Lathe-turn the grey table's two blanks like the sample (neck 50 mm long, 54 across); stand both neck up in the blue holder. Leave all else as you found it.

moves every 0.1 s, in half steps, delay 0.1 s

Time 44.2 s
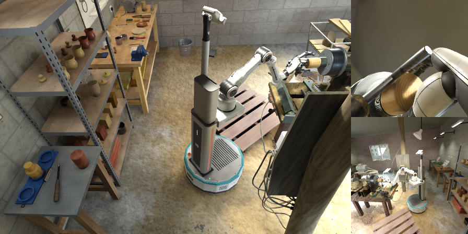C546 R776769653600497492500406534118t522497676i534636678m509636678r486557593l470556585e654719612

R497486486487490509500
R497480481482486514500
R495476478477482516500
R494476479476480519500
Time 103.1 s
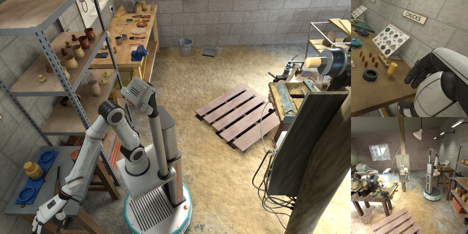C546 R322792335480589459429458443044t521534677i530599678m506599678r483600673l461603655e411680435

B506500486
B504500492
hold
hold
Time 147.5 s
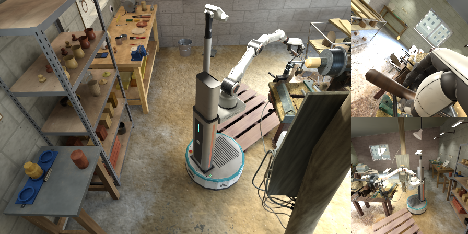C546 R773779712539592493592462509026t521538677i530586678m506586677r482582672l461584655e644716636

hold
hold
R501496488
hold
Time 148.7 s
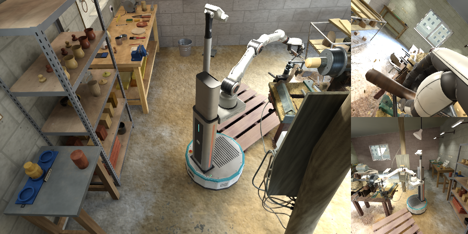C546 R773779712539592493592462509026t521538677i530586678m506586677r482582672l461584655e644716636

R499496489500502500500
hold
R501496488
hold
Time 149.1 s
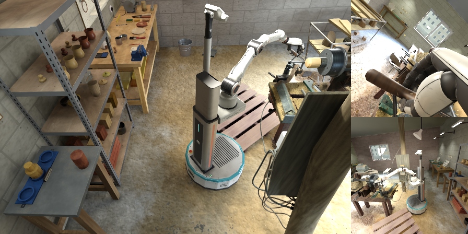C546 R773779712539592493592462508026t521538677i530586678m506586677r482582672l461584655e644716636

hold
hold
hold
hold
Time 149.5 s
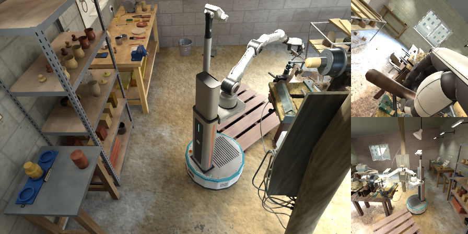C546 R773779712539592493592462508026t521538677i530586678m506586677r482582672l461584655e644716636

hold
hold
hold
hold
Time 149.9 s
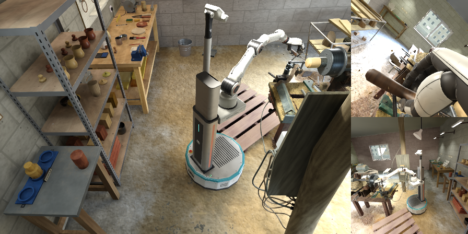C546 R773779712539592493592462508026t521538677i530586678m506586677r482582672l461584655e644716636

hold
hold
hold
hold
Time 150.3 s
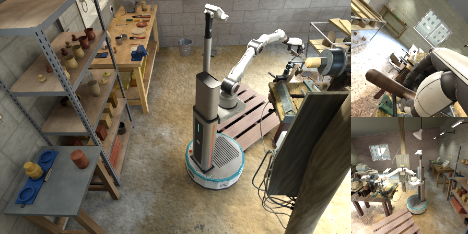C546 R773779712539592493592462508026t521538677i530586678m506586677r482582672l461584655e644716636

hold
hold
hold
Rt497527492r501495498
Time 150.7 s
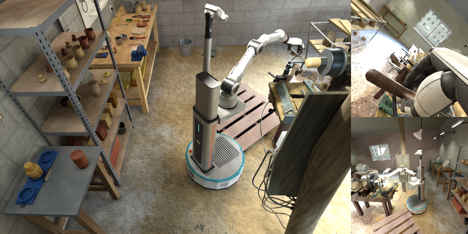C546 R773779712539592493592462508026t521538677i530586678m506586677r482582672l461584655e644716636

hold
hold
R499498489
hold
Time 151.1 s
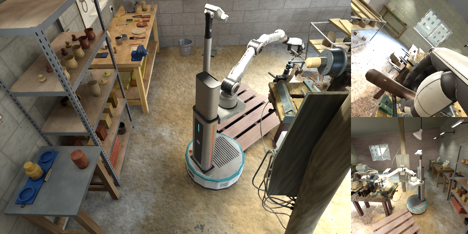C546 R773779712539592493592462508026t521538676i530586678m506586677r483582672l461584655e644716636

hold
hold
hold
hold
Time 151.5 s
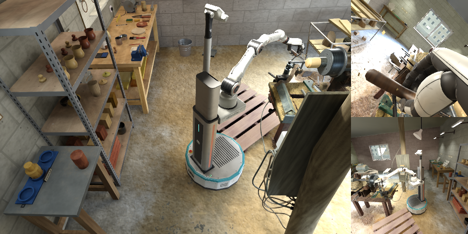C546 R773779711539592493592462508026t521538676i530586678m506586677r483582672l461584655e644716636

hold
R501496488
hold
hold
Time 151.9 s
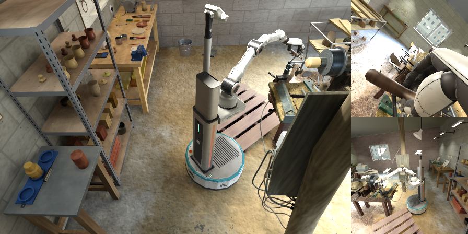C546 R773779711539592493592462509026t521538676i530586678m506586677r483582672l461584655e644716636

hold
hold
hold
hold
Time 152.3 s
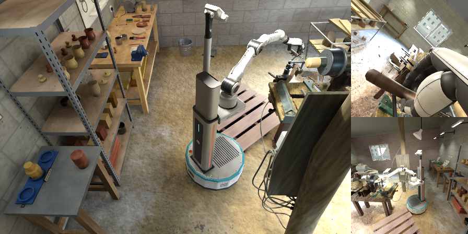C546 R773779711539592493592462509026t521538676i530586678m506586677r483582672l461584655e644716636

hold
hold
hold
hold
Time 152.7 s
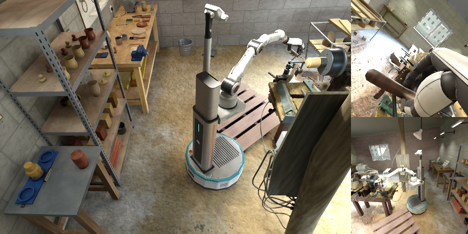C546 R773779711539592493592462508026t521538676i530586678m506586677r483582672l461584655e644716636

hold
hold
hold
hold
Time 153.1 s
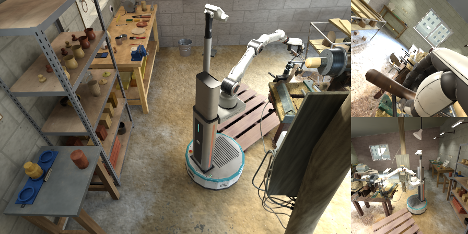C546 R773779711539592493592462508026t521538676i530586678m506586677r483582672l461584655e644716636

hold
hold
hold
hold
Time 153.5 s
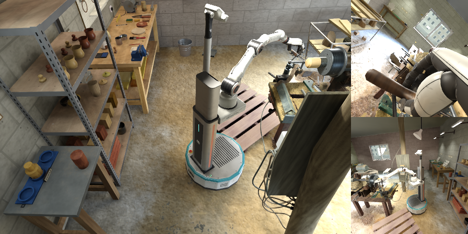C546 R773779711539592493592462508026t521538676i530586678m506586677r483582672l461584655e644716636

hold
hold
R500496487500504500500
hold
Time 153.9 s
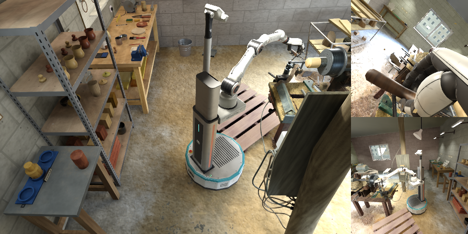C546 R773779711539592493592462508026t521538676i530586678m506586677r483582672l461584655e644716636

hold
hold
hold
hold
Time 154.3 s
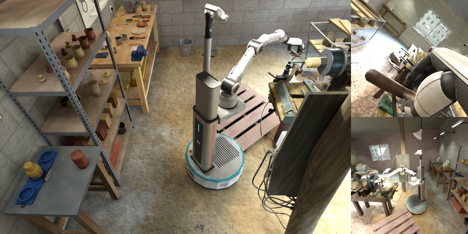C546 R773779711538592493592462508026t521538676i530586678m506586677r483583672l461584655e644716636

hold
hold
hold
hold
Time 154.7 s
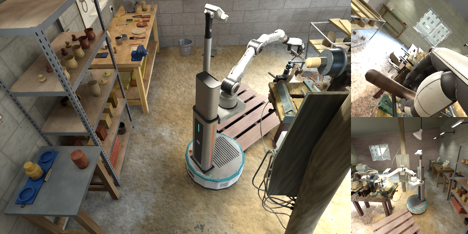C546 R773779711538592493592462508026t521538676i530586678m506586677r483583672l461584655e644716636

hold
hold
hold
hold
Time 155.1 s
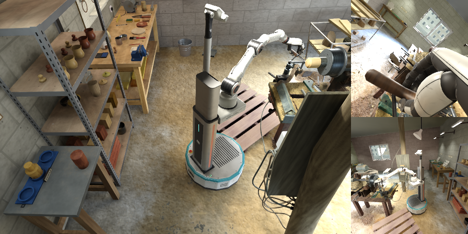C546 R773779711538592493592462508026t521538676i530586678m506586677r483583672l461584655e644716636

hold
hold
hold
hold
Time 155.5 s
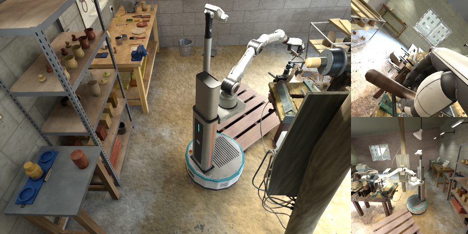C546 R773779711538592493592462508026t521538676i530586678m506586677r483583672l461584655e644716636

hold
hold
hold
Rt498527492r500496498
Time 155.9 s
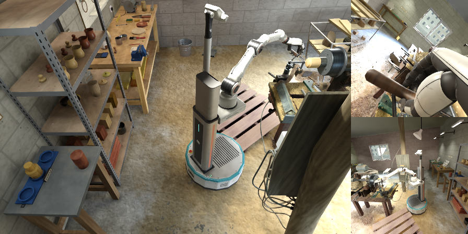C546 R773779711538592493592462508026t521538676i530586678m506586677r483583672l461584655e644716636

hold
hold
hold
hold
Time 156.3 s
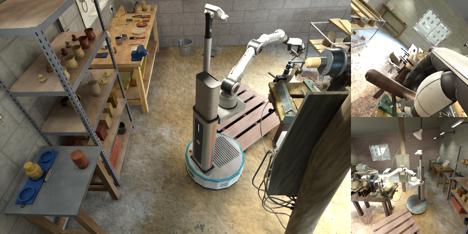C546 R773779711538592493592462508026t521538676i530586678m506586677r482583672l461584655e644716636

hold
hold
hold
hold
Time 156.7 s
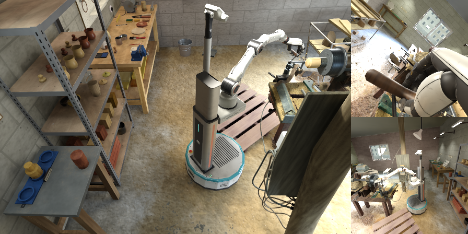C546 R773779711538592493592462508026t521538676i530586678m506586677r482583672l461584655e644716636

hold
hold
hold
hold
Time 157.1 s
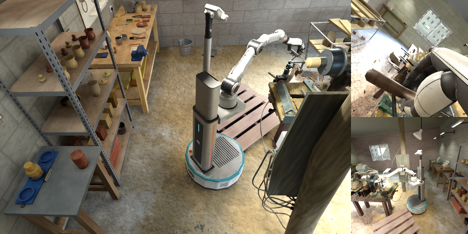C546 R773779711538592493592462508026t521538676i530586678m506586677r482583672l461584655e644716636

hold
hold
hold
hold
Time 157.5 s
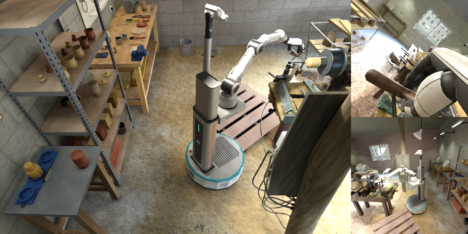C546 R773779711538592493592462508026t521538676i530586678m506586677r482583672l461584655e644716636

hold
hold
R501496488
hold
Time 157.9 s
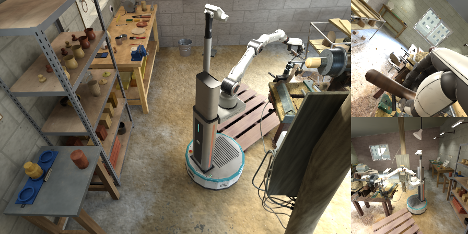C546 R773779711538592493592462508026t521538676i530586678m506586677r482583672l461584655e644716636

hold
hold
hold
hold
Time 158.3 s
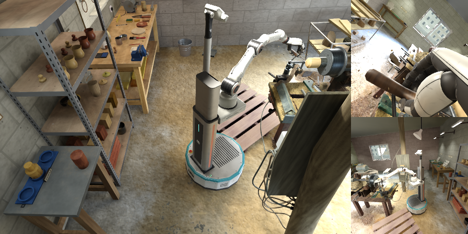C546 R773779711538592493592462508026t521538676i530586678m506586677r482583672l461584655e644716636

hold
hold
hold
hold
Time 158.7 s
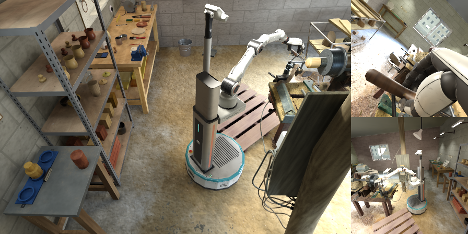C546 R773779711538592493592462507026t521538676i530586678m506586677r482583672l461584655e644716636

hold
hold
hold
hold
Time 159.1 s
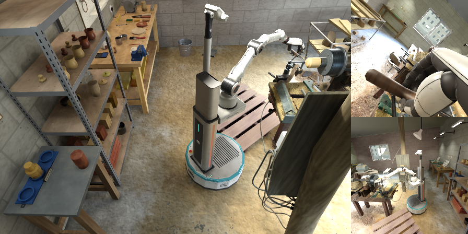C546 R773779711538592493592462507026t521538676i530586678m506586677r482583672l461584655e644716636

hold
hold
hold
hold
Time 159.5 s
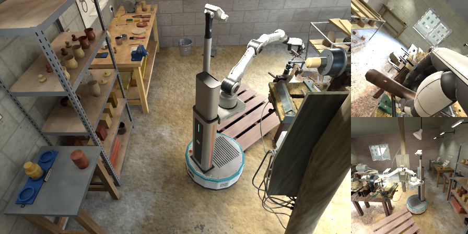C546 R773779711538592493592462507026t521538676i530586678m506586677r482583672l461584655e644716636

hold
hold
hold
R499498489
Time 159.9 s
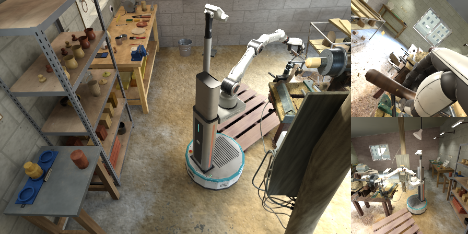C546 R773779711538592493592462507026t521538676i530586678m506586677r482583672l461584655e644716636

hold
hold
R501496488
hold
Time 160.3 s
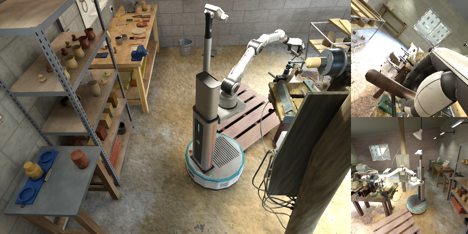C546 R773779711538592493592462508026t521538676i530586678m506586677r482583672l461584655e644716636

hold
hold
hold
hold
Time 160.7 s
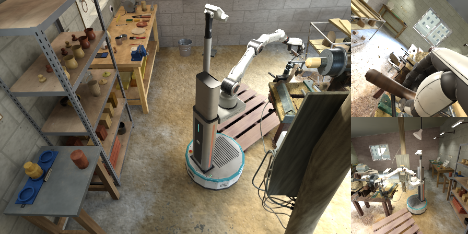C546 R773779711538592493592462508026t521538676i530586678m506586677r482583672l461584655e644715636

hold
R501498488
hold
hold
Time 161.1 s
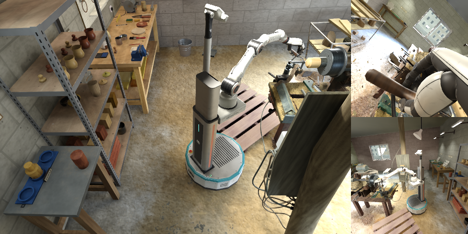C546 R773779711538592493592462507026t521538676i530586678m506586677r482583672l461584655e644715636

hold
Rt499527492i499485495m500490496r501497499
hold
hold
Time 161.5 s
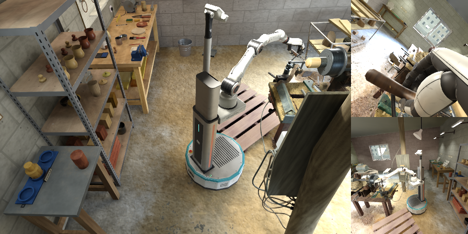C546 R773779711538592493592462507026t521538676i530586678m506586677r482583672l461584655e644715636

R499498489
hold
hold
hold
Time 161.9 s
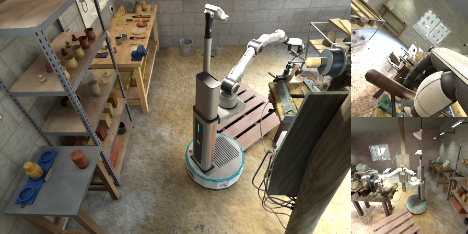C546 R773779710538592493592462507026t521538676i530586678m506586677r483583672l461584655e644715636

hold
hold
hold
hold
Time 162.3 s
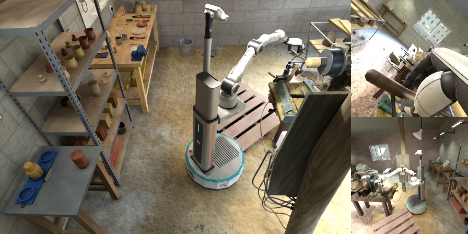C546 R773779710538592492592462507026t521538676i530586678m506586677r483583672l461584655e644715636

hold
hold
hold
hold
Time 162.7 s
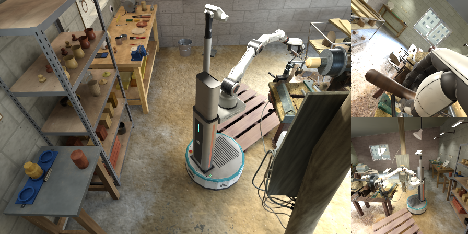C546 R773779710538592492592462507026t521538676i530586678m506586677r483583672l461584655e644715636

hold
hold
hold
hold
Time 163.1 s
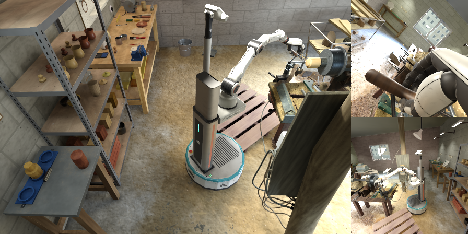C546 R773779710538592492592462507026t521538676i530586678m506586677r483583672l461584655e644715636

R501496488
hold
hold
hold
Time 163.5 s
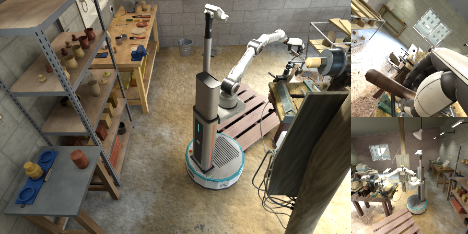C546 R773779710538592493592462507026t521538676i530586678m506586677r483583672l461584655e644715636

hold
hold
hold
hold
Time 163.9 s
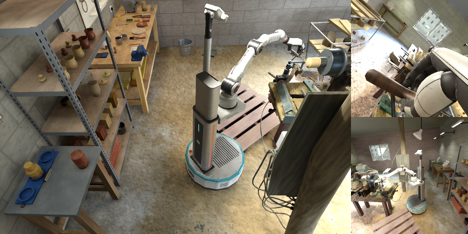C546 R773779710538592493592462507026t521538676i530586678m506586677r483583672l461584655e644715635

hold
hold
hold
hold
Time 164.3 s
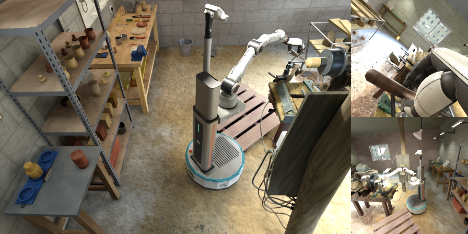C546 R773779710538592493592462507026t521538676i530586678m506586677r483583672l461584655e644715635

hold
hold
hold
R499496489
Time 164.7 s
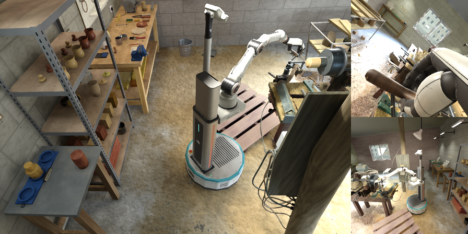C546 R773779710538592492592462507026t521538676i530586678m506586677r483583672l461584655e644715635

hold
hold
hold
hold
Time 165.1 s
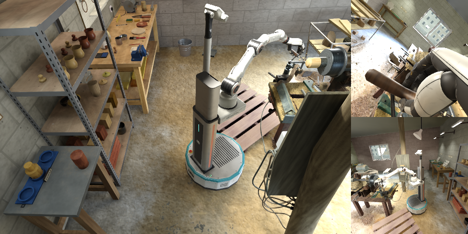C546 R773778710538592493592462507026t521538676i530586678m506586677r483583672l461584655e644715635

hold
R501498488
hold
Rt500527492m501489495
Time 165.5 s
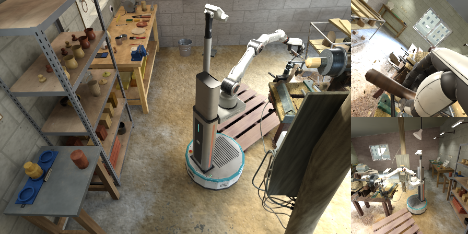C546 R773779710538592493592462507026t521538676i530586678m506586677r483583672l461584655e644715635

hold
hold
hold
hold
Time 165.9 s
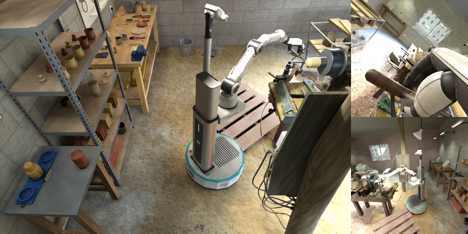C546 R773779710538592493592462507026t522538676i530586678m506586677r483583672l461584655e644715635

hold
hold
hold
hold
